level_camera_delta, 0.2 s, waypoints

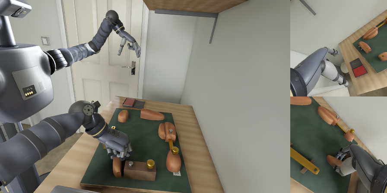R -67 423 383, 0 100 0, 99 0 10, 21, tips 15 27 124, 24 63 126, 6 64 125, -10 40 63, -21 39 57. L -91 124 887, 0 100 0, -100 0 7, 96, tips 15 12 123, 23 -105 124, 6 -106 125, -10 -40 67, -21 -39 60. Base. Camera 461, 3 41 91, 100 -8 0

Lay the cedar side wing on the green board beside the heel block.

R500488500500500500485t501517495i499492497m500492497r500500498l501501498 L513506494503510503497t500496501i501506501m500504500r500500500l500501500 B500500500
